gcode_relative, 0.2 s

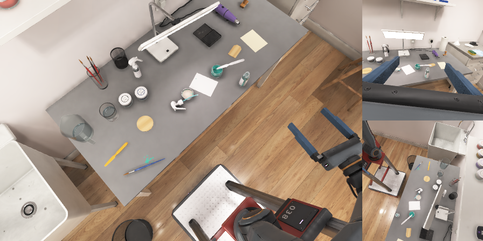R 200 -372 1188, 91 -32 -25, -34 -94 -4, 128. Camera 322 107 1906, 24 -22 -95, -69 -72 -1

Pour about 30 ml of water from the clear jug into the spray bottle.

G91 G1 X0.0 Y0.0 Z-0.6
